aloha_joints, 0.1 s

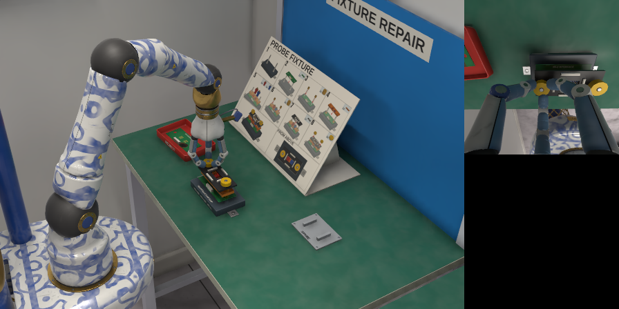R joints -27 22 2 105 -1 54 142, 446 210 91, -1 0 -100, -38 -92 0, 20, tips 0 -18 146, 16 8 146, -13 11 145. Torso joints 498. Base. Camera -8 -1093 1131, 30 75 -60, 93 -37 0
[-0.465, 0.389, 0.038, 1.824, -0.012, 0.937, 2.471, 0.14, 0.000, -0.018, 0.146, 0.016, 0.008, 0.146, -0.013, 0.011, 0.145, 0.498, 0.000, 0.000, 0.000]

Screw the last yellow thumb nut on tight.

[-0.477, 0.391, 0.019, 1.823, 0.000, 0.934, 2.712, 0.03, 0.000, 0.003, 0.134, -0.012, -0.006, 0.127, 0.010, -0.009, 0.128, 0.499, 0.000, 0.000, 0.000]
